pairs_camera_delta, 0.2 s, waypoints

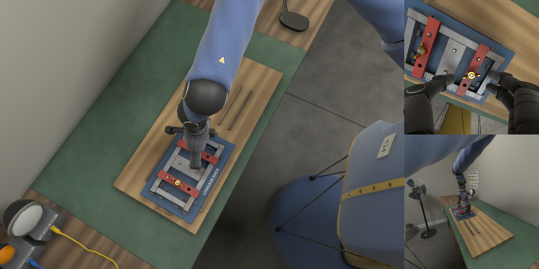R -8 42 969, 5 37 93, 12 -93 36, 69, tips 0 -47 177, 15 45 177, -15 43 176. Base. Camera 992, -5 -37 -93

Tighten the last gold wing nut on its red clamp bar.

position x=+0 y=+0 z=+1 grip=+4 thumb thumb_x=+0 thumb_y=+0 thumb_z=-1 index index_x=+0 index_y=+1 index_z=+1 middle middle_x=+0 middle_y=+4 middle_z=+2 | base forward=+0 left=+0 turn_left=+0.0
